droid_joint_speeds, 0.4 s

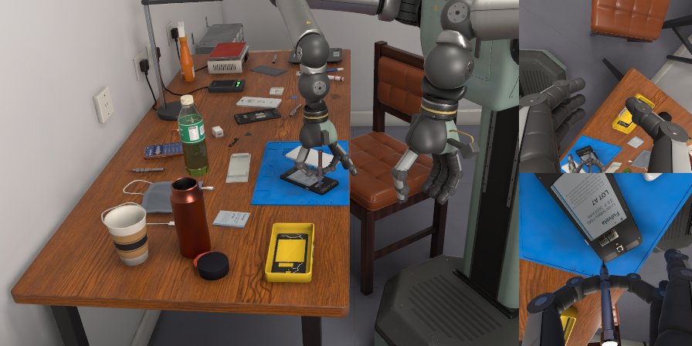R joints 103 30 -112 115 -66 4 1, 457 -94 58, 1 10 -99, -99 13 0, 5, tips 0 -13 129, 23 81 144, 0 10 131, -23 81 144. L joints 139 55 -126 125 -76 15 -26, 472 292 216, 18 0 -98, 98 -1 18, 52, tips 0 36 145, 23 -34 146, 0 -34 146, -23 -34 146. Torso joints 629. Base. Camera 1056 971 770, -33 -80 -49, -90 42 -8

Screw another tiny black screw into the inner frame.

[-0.12, -0.05, 0.16, 0.06, -0.21, -0.25, 2.12, 1.00, 0.000, 0.000, 0.000, 0.000, 0.000, 0.000, 0.000, 0.000, 0.000, 0.000, 0.000, 0.000, 0.00, 0.00, 0.00, 0.00, 0.00, 0.00, 0.00, 0.59, 0.000, 0.000, 0.000, 0.000, 0.000, 0.000, 0.000, 0.000, 0.000, 0.000, 0.000, 0.000, 0.000, 0.000, 0.000, 0.000]
